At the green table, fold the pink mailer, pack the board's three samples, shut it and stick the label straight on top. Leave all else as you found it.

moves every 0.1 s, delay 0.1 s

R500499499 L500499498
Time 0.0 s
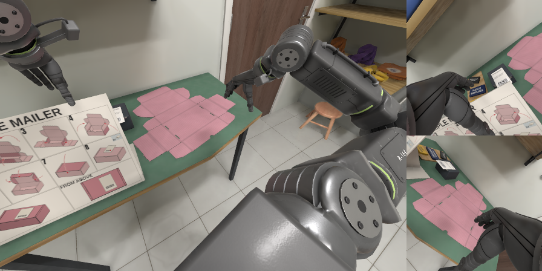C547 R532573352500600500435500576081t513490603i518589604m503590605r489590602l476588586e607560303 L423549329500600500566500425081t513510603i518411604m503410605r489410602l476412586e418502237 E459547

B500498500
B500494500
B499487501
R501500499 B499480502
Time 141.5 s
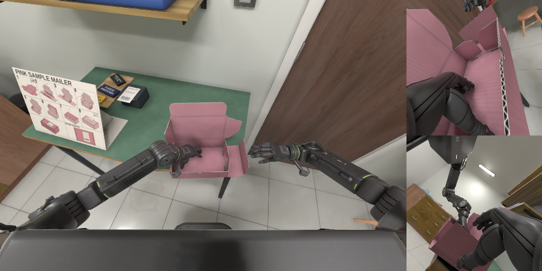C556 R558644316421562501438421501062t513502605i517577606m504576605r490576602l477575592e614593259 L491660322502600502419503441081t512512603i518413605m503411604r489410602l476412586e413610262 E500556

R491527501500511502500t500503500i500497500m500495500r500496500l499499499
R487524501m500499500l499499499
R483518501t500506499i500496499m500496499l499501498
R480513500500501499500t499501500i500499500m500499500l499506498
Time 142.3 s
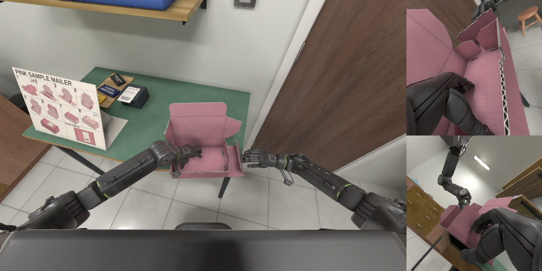C556 R550656317421561511440421509040t513514605i517566605m504567605r490568602l477570592e608601258 L491660322502600502419503441081t512512603i518413605m503411604r489410602l476412586e413610262 E500556

R482500500499497492500
R488499500499496490500
R492497500499496487500
R495497501499496486500
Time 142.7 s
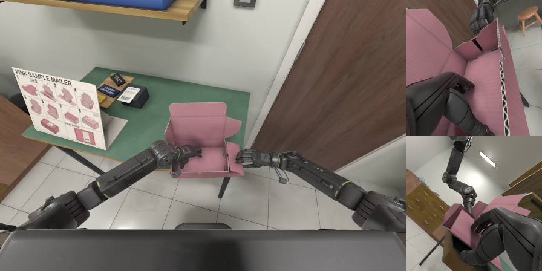C556 R544656317426567509434426508044t513511604i518568605m504568605r490568602l477570592e609600259 L491660322502600502419503441081t512512602i518413605m503411604r489410602l476412586e413610262 E500556

R494497501499496486500
R495496501499497486500
R494494501499498486500
R494492501499499486500
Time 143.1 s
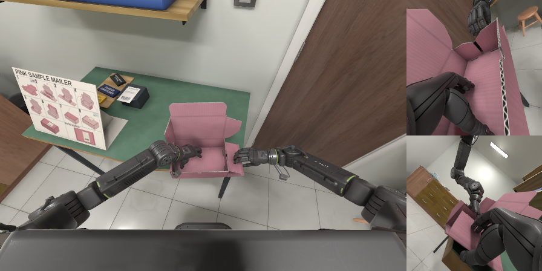C556 R543655317436577505423436505044t513511604i518568605m504568605r490568602l477570592e612595261 L491660322502600502419503441081t512512602i518413605m503412604r489410602l476412586e413610262 E500556

R493491501499499487500
R493490500499499489500
R493490500499500492500t500501500i499500500
R494490500500500494500
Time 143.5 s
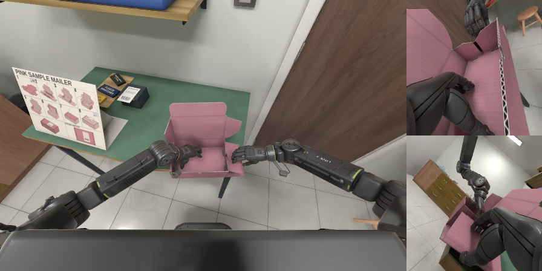C556 R541653317448586503415448505045t513510604i518568605m504568605r490568602l477570592e615590263 L491660322502600502419503441081t512512602i518413605m503411604r489410602l476412586e413610262 E500556

R495493500500500496500
R497496501
hold
hold
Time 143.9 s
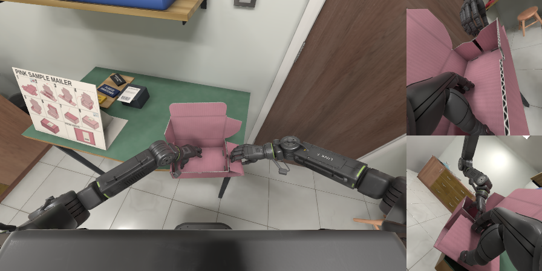C556 R540650317453588503412453505044t513511604i517568605m504568605r490568602l477570592e616587263 L491660322502600502419503441081t512512603i518413605m503411604r489410602l476412586e413610262 E500556

hold
R508503496500500507500i501500500
R515505492500500515500
R520510487500500522500
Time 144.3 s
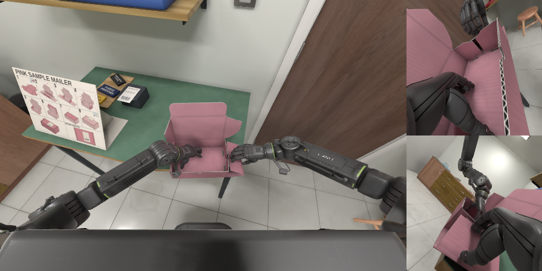C556 R541650316451587503413451505044t513511604i518568605m504568605r490568602l477570592e616587263 L491660322502600502419503441081t513512603i518413605m503411604r489410602l476412586e413610262 E500556

R520513486501500524500
R514517485501501522500
R507519486501501518500
R498518489501501512500
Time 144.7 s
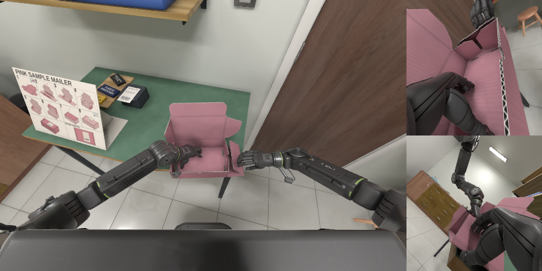C556 R546654312431573504428431504044t513511604i518568605m504568605r490568602l477570592e614594258 L491660322502600502419503441081t512512602i518413605m503411604r489410602l476412586e413610262 E500556

R491515493
R486509497500500503500
R484505500500500502500i500499500
R488502501
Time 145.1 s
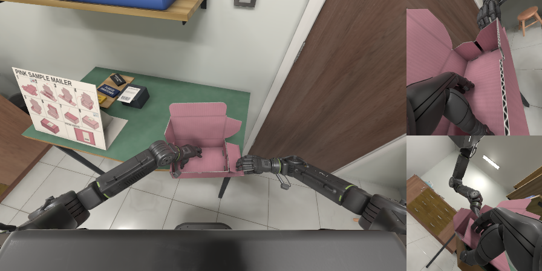C556 R544658310425566504434425504044t513511604i518567605m504568605r490568602l477570592e610599257 L491660322502600502419503441081t512512602i518413605m503411604r489410602l476412586e413610262 E500556

R492500501500500500500i499500500
R494497501500500496500m500500501
R495493502500500493500
R494490503499500491500
